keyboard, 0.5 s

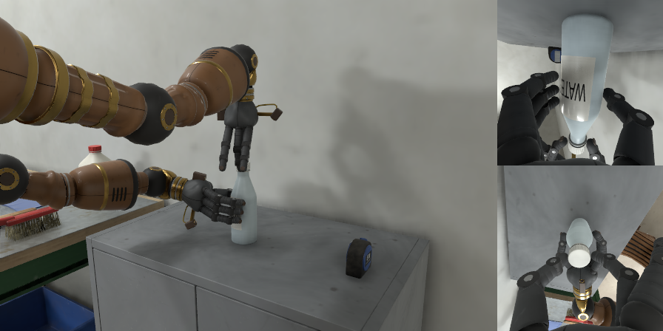R -17 205 935, 0 100 0, -18 0 -98, 35, tips 0 -27 145, 23 102 129, 0 25 147, -23 102 129. L -23 313 935, 95 21 -22, 22 0 97, 68, tips 0 45 145, 23 -41 146, 0 -41 146, -23 -41 146. Camera 406, 0 22 97, 100 1 0

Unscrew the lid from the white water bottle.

R> d1 s1 x22 thumb 0 18 -7 index 0 -4 3 middle 0 -27 -12 ring 0 -4 3 L> d1 s1 x23 thumb 0 -1 0 index 0 7 0 middle 0 6 0 ring 0 1 1
